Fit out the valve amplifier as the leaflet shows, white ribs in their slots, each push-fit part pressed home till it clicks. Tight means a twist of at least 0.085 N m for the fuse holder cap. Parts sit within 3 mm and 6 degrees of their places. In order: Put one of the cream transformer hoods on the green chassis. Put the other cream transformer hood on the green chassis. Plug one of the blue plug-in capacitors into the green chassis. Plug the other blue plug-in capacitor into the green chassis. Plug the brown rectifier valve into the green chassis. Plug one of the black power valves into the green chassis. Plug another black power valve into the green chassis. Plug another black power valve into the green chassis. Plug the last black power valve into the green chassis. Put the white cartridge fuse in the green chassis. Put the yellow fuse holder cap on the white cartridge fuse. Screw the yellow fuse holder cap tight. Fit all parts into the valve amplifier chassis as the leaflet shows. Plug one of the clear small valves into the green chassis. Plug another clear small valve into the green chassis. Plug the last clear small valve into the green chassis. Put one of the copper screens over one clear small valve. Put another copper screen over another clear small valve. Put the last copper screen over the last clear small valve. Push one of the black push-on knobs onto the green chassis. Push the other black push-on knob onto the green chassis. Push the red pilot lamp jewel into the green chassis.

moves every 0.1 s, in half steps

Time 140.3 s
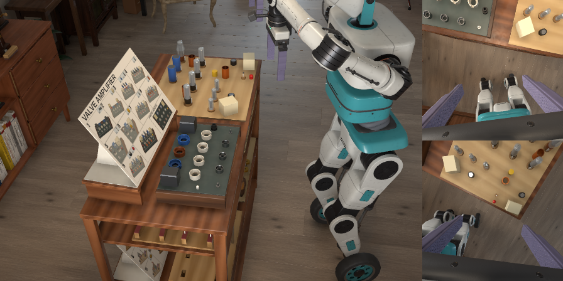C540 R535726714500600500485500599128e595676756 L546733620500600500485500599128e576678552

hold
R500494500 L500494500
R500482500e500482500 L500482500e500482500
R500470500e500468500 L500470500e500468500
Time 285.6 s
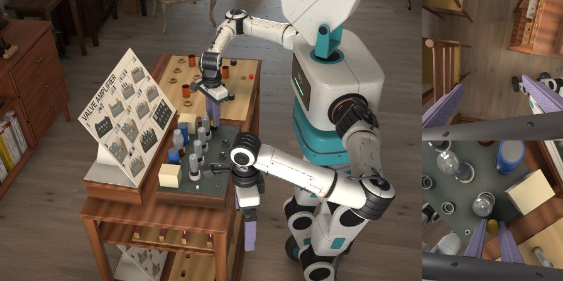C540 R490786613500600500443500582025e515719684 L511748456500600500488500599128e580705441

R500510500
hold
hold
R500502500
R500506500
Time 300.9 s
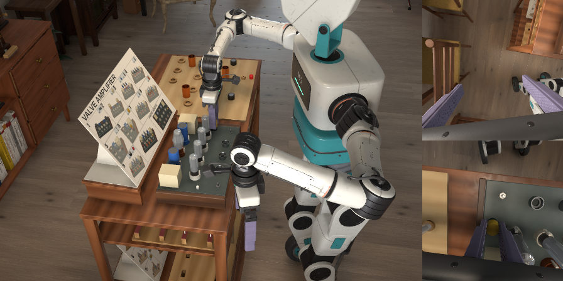C540 R490788613500600500468500405024e515719683 L511748456500600500488500599128e580705441

R498500501498610501500
R498500501498610501500
R498500501500612500500e500502500
R498500501498612501500
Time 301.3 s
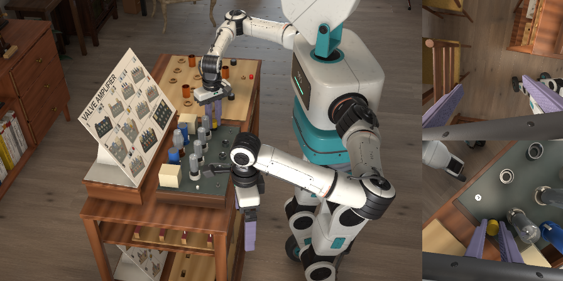C540 R490788612500600500409501460024e514720683 L511748456500600500488500599128e580704441

R498500501498610501500
R500500503500610500500e500496500
R500500503500610500500
R500500503500610500500
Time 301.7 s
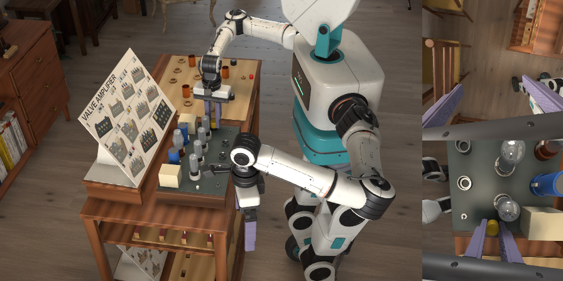C540 R490788612500600500408500540024e515720683 L511748456500600500488500599128e580705441

R500498503500610500500
R500498503500610500500
R501498502500610500500
R501498502500610500500e501500502
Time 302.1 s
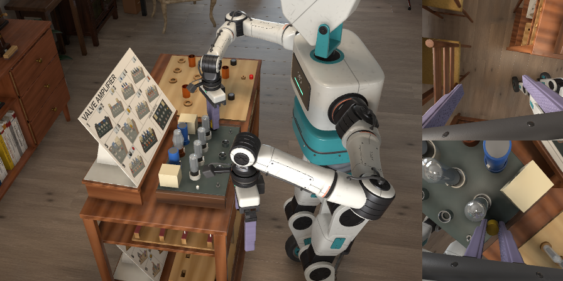C540 R490788613500600500467500594024e515721683 L511748456500600500488500599128e580705441

R501498502500610500500
R501498502500610500500
R501498502500608500500e500498500
R501498502500608500500
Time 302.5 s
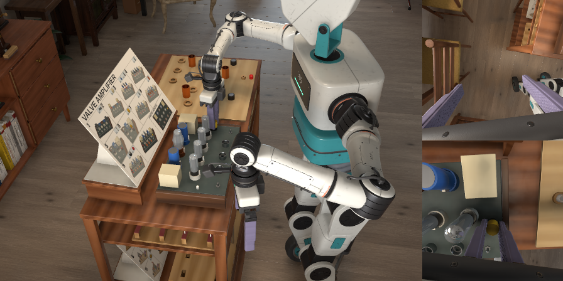C540 R490788613500600500546500589024e515721684 L511748456500600500488500599128e580705441

R500498500500610500500
R500498500500610500500
R500498500500610500500e499498498
R500498500500602500500
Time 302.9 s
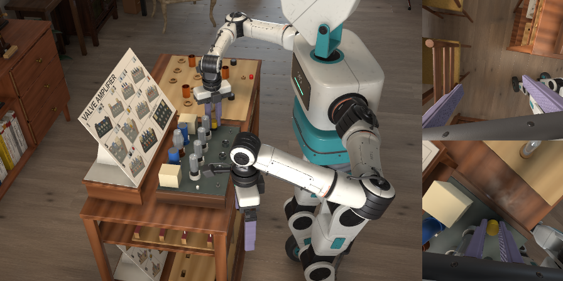C540 R490788613500600500596500527024e515722683 L511748456500600500488500599128e580705441

R500498500500564500500
R500498500500524500500
hold
hold
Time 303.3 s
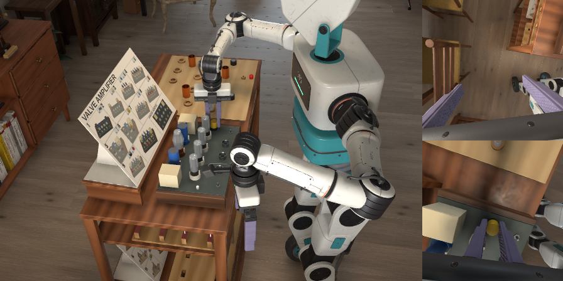C540 R490789613500600500600500498024e515722683 L511748456500600500488500599128e580705441

hold
hold
hold
R499496498
hold
hold
R499496498500500500510
R499496498500500500509
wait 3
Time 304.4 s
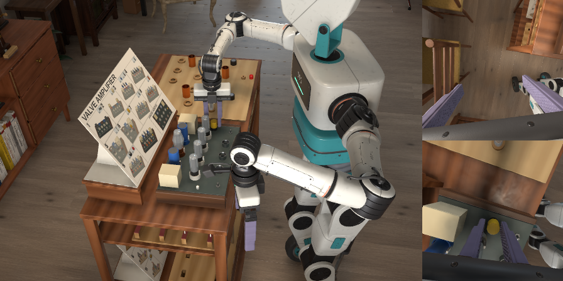C540 R490788612500600500600500498033e515722683 L511748456500600500488500599128e580705441

hold
R501502502500476500500
R501500502500434500500
R500500500500404500500
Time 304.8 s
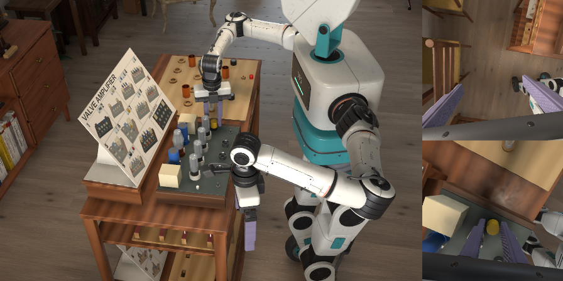C540 R490788613500600500598500521033e515722683 L511748456500600500488500599128e580705441

R500500500500394500500e499492498
R500500500500392500500
R500500500500392500500
R502500499500392500500
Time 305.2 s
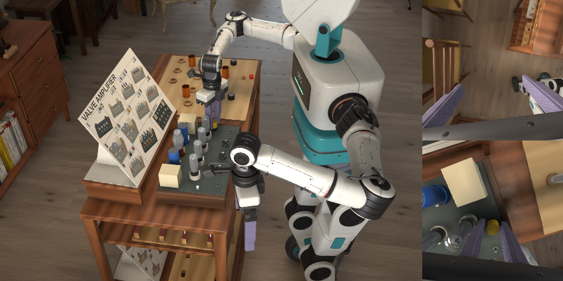C540 R490788613500600500553500585033e515721684 L511748456500600500488500599128e580705441

R500500500500394500500
R500500500500394500500e498490497
R500500500501392502500
R500500500501392502500
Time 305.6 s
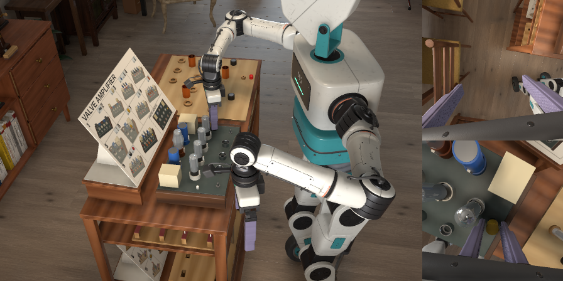C540 R490788613500600500476500597033e515720684 L511748456500600500488500599128e580705441

R501500502502394499500
R500500500502394499500
R500500500500392500500
R500500500500392500500e500496500
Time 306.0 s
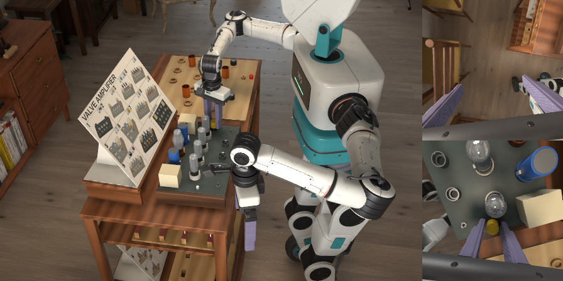C540 R490788613500600500419500559033e515721683 L511748456500600500488500599128e580705441

R500500500500392500500
R500500500500394500500
R500500500500394500500e500496500
R500500500500392500500
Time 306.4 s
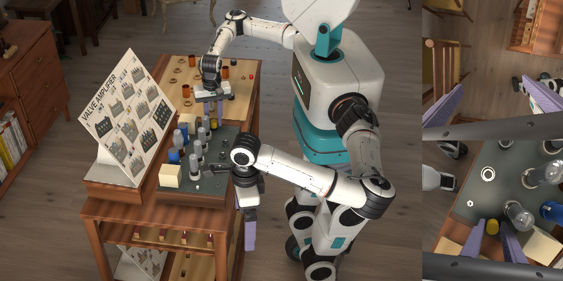C540 R490788613500600500404500473033e515720683 L511748456500600500488500599128e580704441

R500500500500392500500
R500500500500394500500
R500500500500394500500e501492504
R500500500500392500500
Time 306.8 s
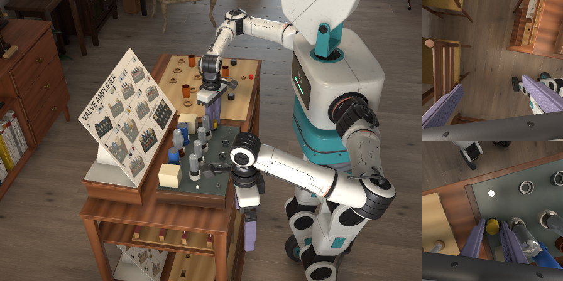C540 R490788613500600500453500412033e515719683 L511748456500600500488500599128e580705441

R500498500500392500500
R500498500498392501500
R500502500500394500500e500496500
R500500500500394500500
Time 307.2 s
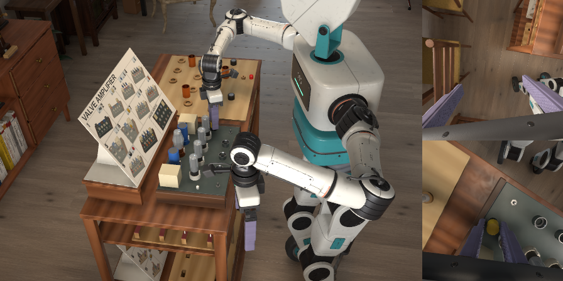C540 R490788613500600500531500405033e515719683 L511748457500600500488500599128e580705441

R499500498500392500500
R500502500500410500500
R500502500500440500500
R500502500500468500500
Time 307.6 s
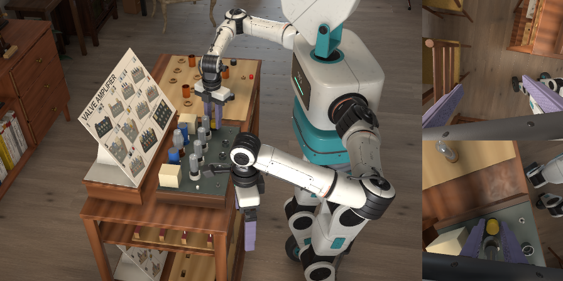C540 R490788613500600500582500442033e514719683 L511748456500600500488500599128e580705441

R500500500500486500500
R500500500
hold
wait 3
R500502500
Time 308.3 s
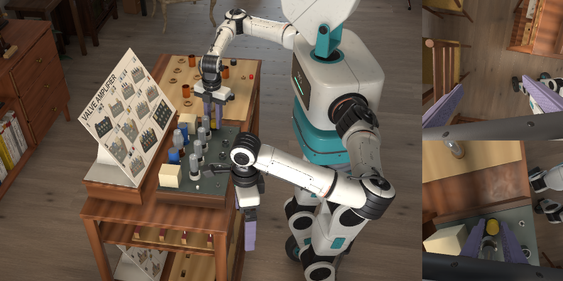C540 R490788613500600500585500448033e514719683 L511748456500600500488500599128e580705441

hold
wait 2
R500500500500500500467
hold
hold
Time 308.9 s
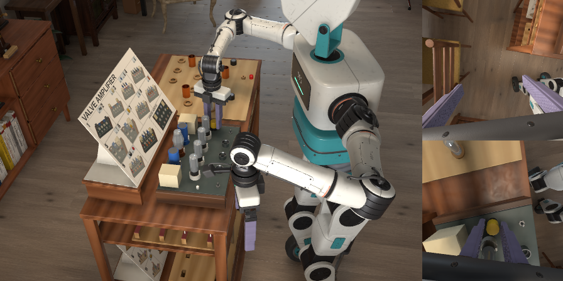C540 R490789613500600500585500447031e514719683 L511748456500600500488500599128e580705441

hold
hold
hold
R500500500500524500500e500496500
R500500500500568500500
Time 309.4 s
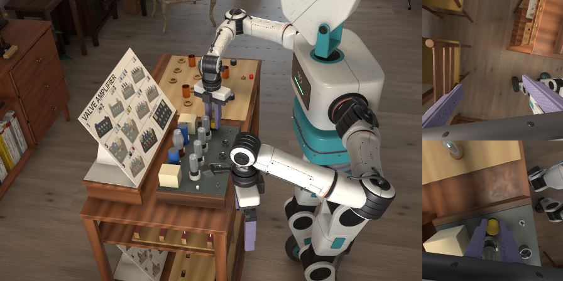C540 R490789613500600500581500442024e514719683 L511748456500600500488500599128e580704441

R500500500500598500500
R500500500500606500500e500500500
R500500500500608500500
R500500500500608500500
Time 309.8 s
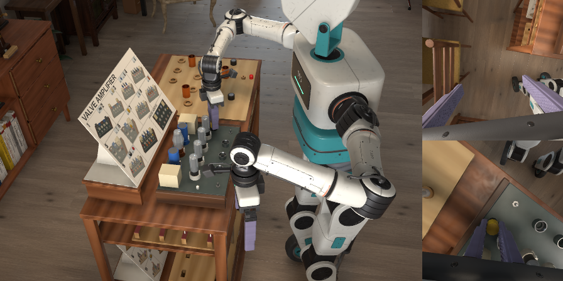C540 R490789613500600500518500402024e515719683 L511748456500600500488500599128e580704441

R500500500500608500500e500502500
R500500500500608500500
R500500500500608500500
R500500500500608500500e500500500
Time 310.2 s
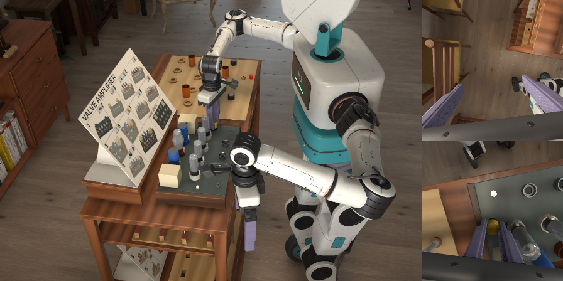C540 R490789613500600500442500419024e515720683 L511748456500600500488500599128e580704441

R500500500500608500500
R500500500500608500500
R500500500500608500500
R500500500500608500500e499498498
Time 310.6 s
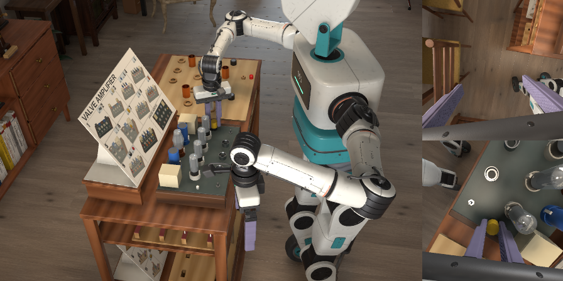C540 R490789613500600500401500486024e515721683 L511748456500600500488500599128e580704441

R500500500500608500500
R500498500500608500500
R500498500500608500500
R500498500500608500500e499496498
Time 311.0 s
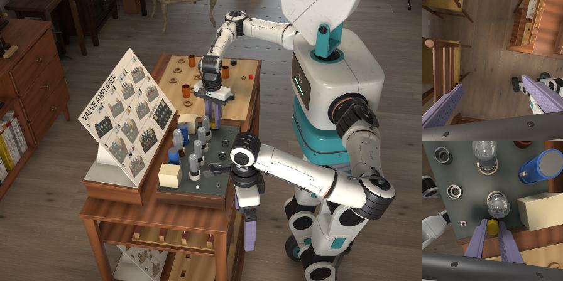C540 R490789613500600500422500562024e515721683 L511748456500600500488500599128e580705441

R500498500500608500500
R500498500500608500500
R500498500500608500500
R500498500500610500500
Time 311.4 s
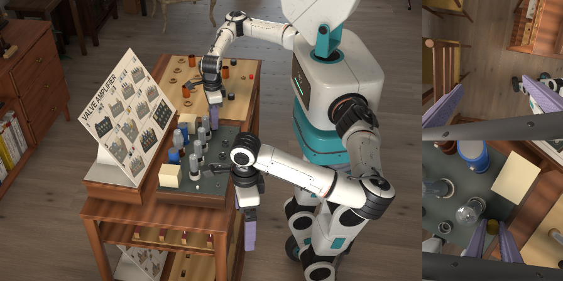C540 R490789613500600500491500600024e515721683 L511748456500600500488500599128e580705441

R500498500500610500500
R500498500500608500500e500498500
R500498500500608500500
R500498500500608500500
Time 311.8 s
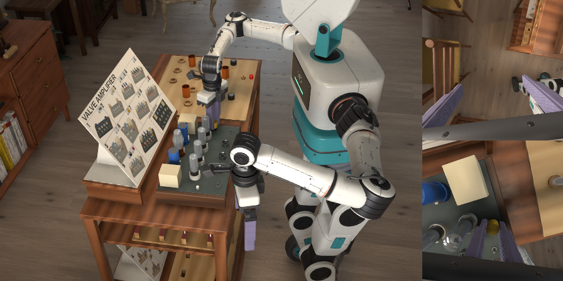C540 R490789613500600500558500581024e515722683 L511748456500600500488500599128e580704441

R500498500500608500500
R500498500500608500500e500500500
R500498500500584500500
R500498500500544500500
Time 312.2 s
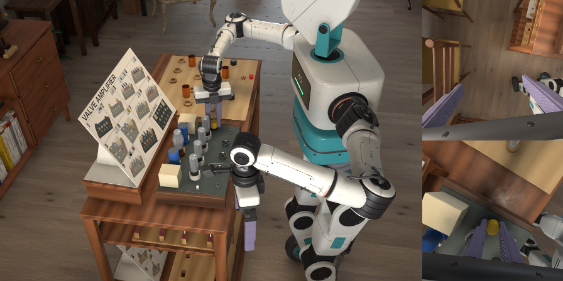C540 R490789613500600500599500513025e515723683 L511748456500600500488500599128e580704441

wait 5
R500496500
hold
hold
R500496500500504500511
hold
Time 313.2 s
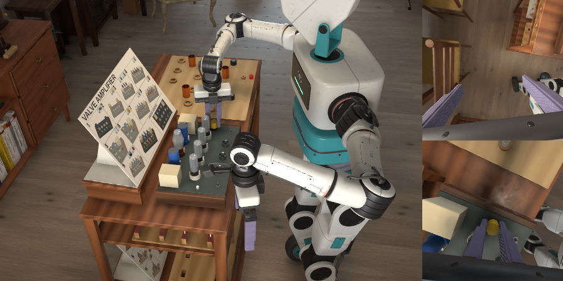C540 R490789613500600500600500508024e515723683 L511748456500600500488500599128e580704441

hold
hold
hold
hold
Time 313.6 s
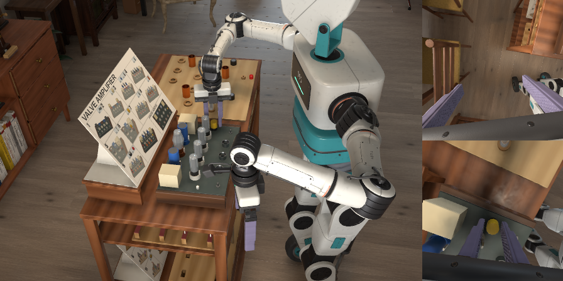C540 R490788613500600500600500506035e515723683 L511748456500600500488500599128e580704441

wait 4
R500502500
hold
hold
hold
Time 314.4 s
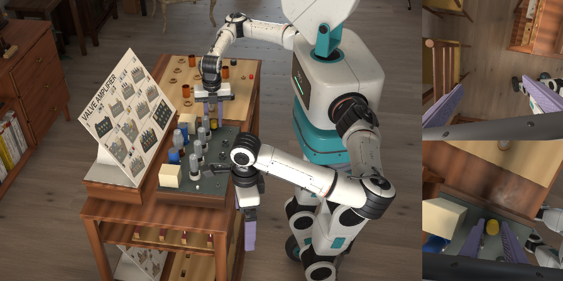C540 R490789613500600500600500506035e515723683 L511748456500600500488500599128e580704441

R501482502
R501464504500498500500
R498462518500486500500
R498474536500472500500
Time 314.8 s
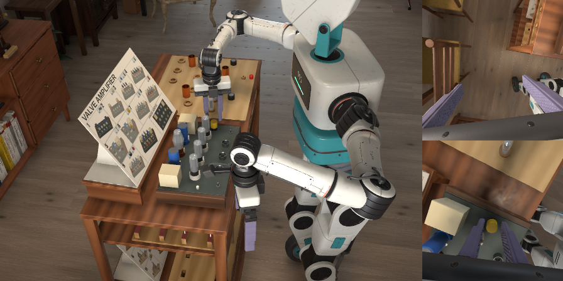C540 R490782615500600500599500513035e516721684 L511748456500600500488500599128e580704441

R496488557500456500500
R496498571500444500497
R497502573500438500500
R496504571500436500500
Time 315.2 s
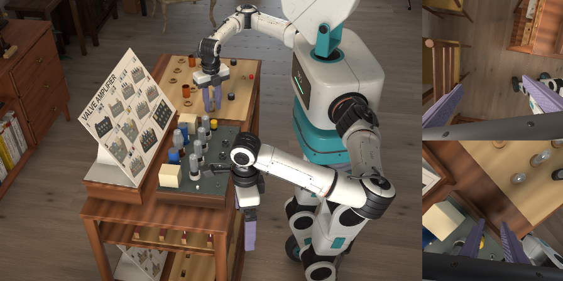C540 R489782630500600499585501552035e525720694 L511748457500600500488500599128e580704441

R496504571502436499500
R496504571502438499500
R496504571501438502500
R494506572501438502500
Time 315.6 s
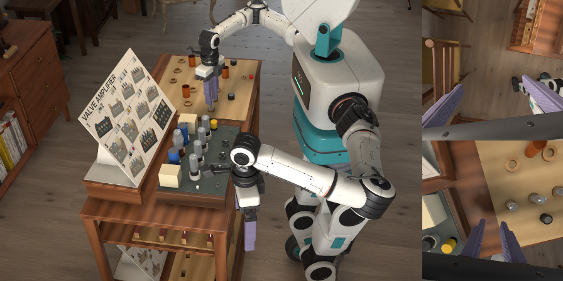C540 R488782644500600499557501582032e535719702 L511748456500600500488500599128e580704441

R496506571502440499500
R497506566502446499500
R499510547501462502500
R498514528501478502500
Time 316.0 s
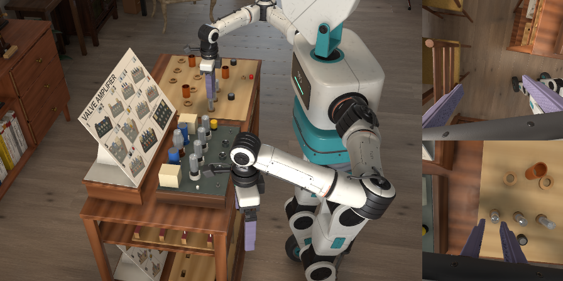C540 R488784657500600499523501597032e544718707 L511748456500600500488500599128e580704441

R498510511
R500504503502498499500
hold
hold
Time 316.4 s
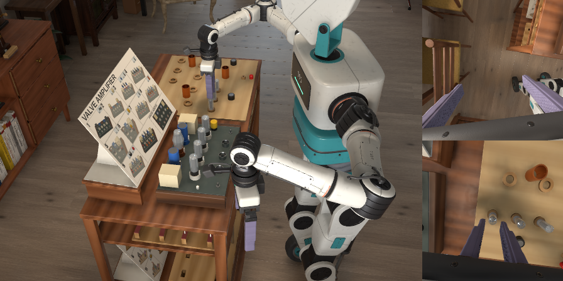C540 R488785658500600500519500598032e545719707 L511748456500600500488500599128e580704441

R498526501
R498550501
R498556501
R500548500e497502500
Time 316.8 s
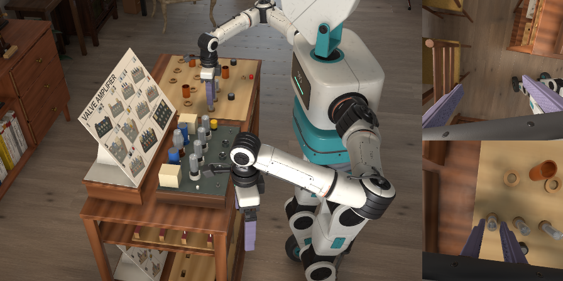C540 R488795659500600500519500598032e544721707 L511748456500600500488500599128e580704441

R500538500
R497526500
R499514498
hold
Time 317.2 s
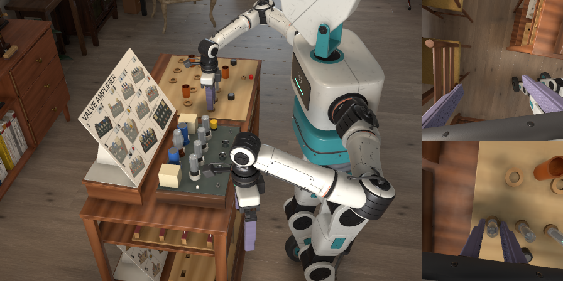C540 R487800659500600500519500598032e543721707 L511748456500600500488500599128e580705441

hold
R502500499500500500468
hold
hold
hold
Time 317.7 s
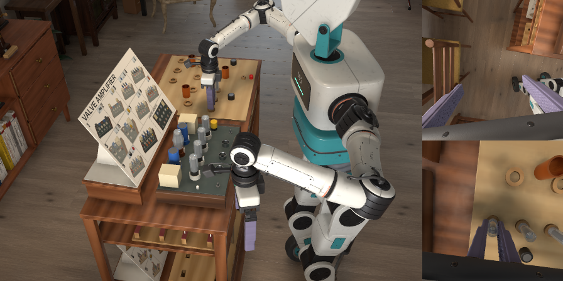C540 R487800658500600500519500598019e544721707 L511748456500600500488500599128e580705441

hold
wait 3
R500480500
R500458497
R505438482
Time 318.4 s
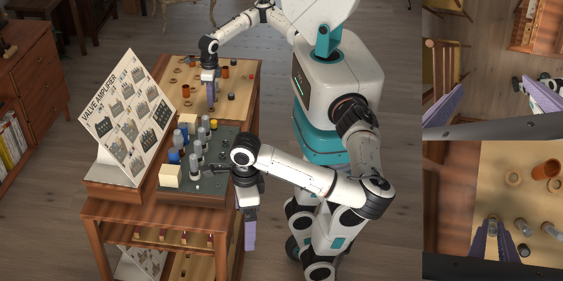C540 R488794658500600500519500598019e544720707 L511748456500600500488500599128e580705441

R511430463
R518438439
R525454417
R528472405
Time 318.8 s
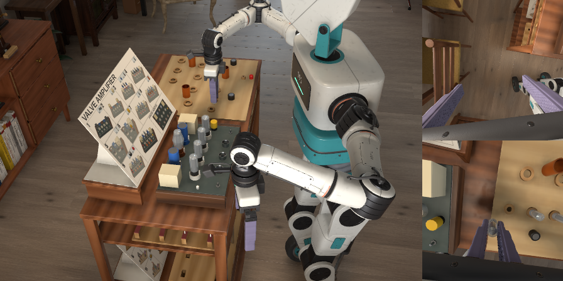C540 R492782643500600501519499598019e538718704 L511748456500600500488500599128e580705441

R528484400
R527492398e434500451
R526498397e431498443
R523500396e431498436
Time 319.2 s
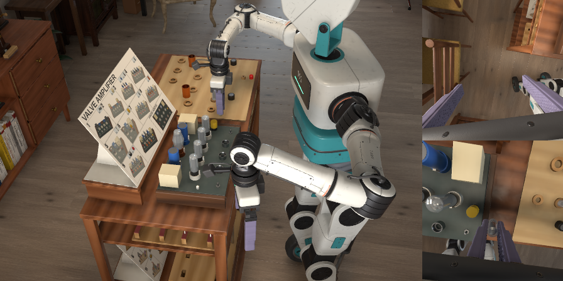C540 R498781621500600501519499598019e523718693 L511748456500600500488500599128e580704441

R520500396
R513498393
R509498394497500500500
R502498394
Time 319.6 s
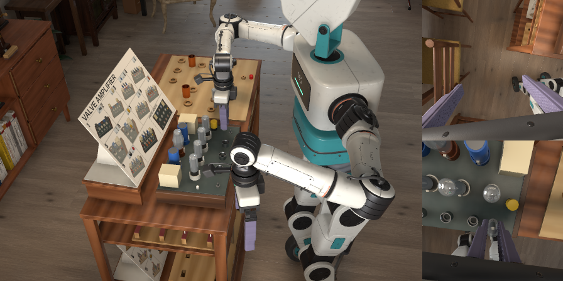C540 R500780601500600501519499598019e509719674 L511748456500600500488500599128e580705441

R497498395
R490500395
R486498395e472490400
R484498397
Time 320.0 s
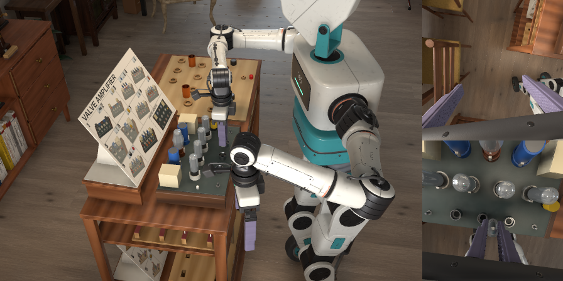C540 R498780575501600501519499598019e500719652 L511748456500600500488500599128e580705441

R482498401
R483500412
R484502428
R488506452
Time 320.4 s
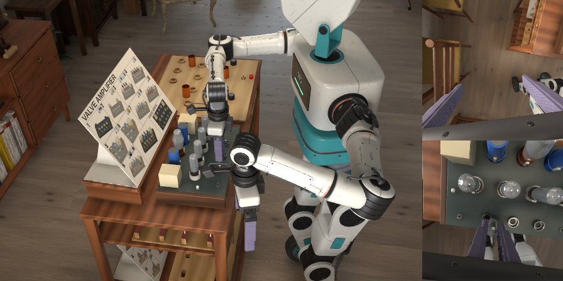C540 R495780559501600501519499598019e499718633 L511748456500600500488500599128e580705441

R493512473
hold
R499502498
hold
hold
